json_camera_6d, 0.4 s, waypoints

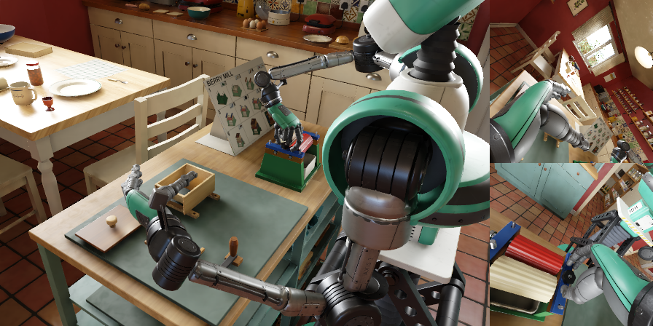R 135 -63 1239, -6 85 53, 80 36 -48, 41, tips 14 19 124, 24 75 125, 6 75 125, -10 40 66, -21 40 59. L -159 21 742, 23 -56 79, 97 7 -24, 96, tips 15 12 123, 21 -106 124, 4 -106 125, -13 -107 122, -28 -104 102. Base. Camera 738, 5 -85 -52
{"right": {"position": [0.135, -0.063, 1.239], "rotation": [0.595, -0.399, 0.697, 0.802, 0.355, -0.481], "gripper": 0.041, "thumb": [0.014, 0.019, 0.124], "index": [0.024, 0.075, 0.125], "middle": [0.006, 0.075, 0.125], "ring": [-0.010, 0.040, 0.066], "little": [-0.021, 0.040, 0.059]}, "left": {"position": [-0.159, 0.021, 0.742], "rotation": [-0.078, -0.824, -0.562, 0.969, 0.070, -0.237], "gripper": 0.096, "thumb": [0.015, 0.012, 0.123], "index": [0.021, -0.106, 0.124], "middle": [0.004, -0.106, 0.125], "ring": [-0.013, -0.107, 0.122], "little": [-0.028, -0.104, 0.102]}, "base": [0.000, 0.000, 0.000]}

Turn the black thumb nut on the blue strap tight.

{"right": {"position": [0.135, -0.063, 1.238], "rotation": [-0.142, -0.540, 0.829, 0.988, -0.033, 0.148], "gripper": 0.041, "thumb": [0.014, 0.019, 0.124], "index": [0.024, 0.075, 0.125], "middle": [0.006, 0.075, 0.125], "ring": [-0.010, 0.040, 0.065], "little": [-0.021, 0.039, 0.060]}, "left": {"position": [-0.159, 0.022, 0.742], "rotation": [-0.079, -0.823, -0.562, 0.969, 0.070, -0.238], "gripper": 0.096, "thumb": [0.015, 0.012, 0.123], "index": [0.021, -0.106, 0.124], "middle": [0.004, -0.106, 0.125], "ring": [-0.013, -0.107, 0.122], "little": [-0.028, -0.104, 0.102]}, "base": [0.000, 0.000, 0.000]}
